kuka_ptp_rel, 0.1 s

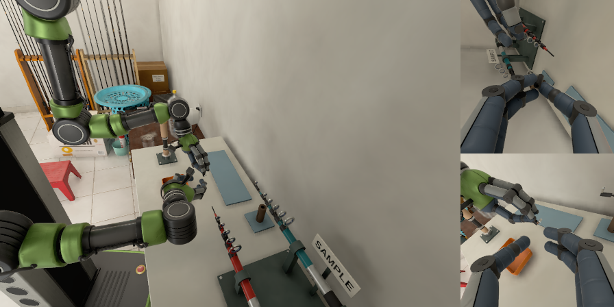R joints -15 -2 95 78 -95 28, 443 93 207, 31 84 -45, 88 -43 -20, 19, tips 0 -19 146, 12 17 146, -12 17 146. L joints 15 -13 117 18 -96 -61, 464 180 187, 56 -65 -51, -34 38 -86, 0, tips 0 10 145, 12 -8 147, -12 -4 145. Torso joints 707. Base. Camera 512 -446 747, 5 79 -61, 100 0 9

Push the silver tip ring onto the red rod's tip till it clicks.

R: GRIP(19.0)
L: PTP_REL {A1 -0.81, A2 0.69, A3 0.10, A4 -0.62, A5 -0.47, A6 -3.15}
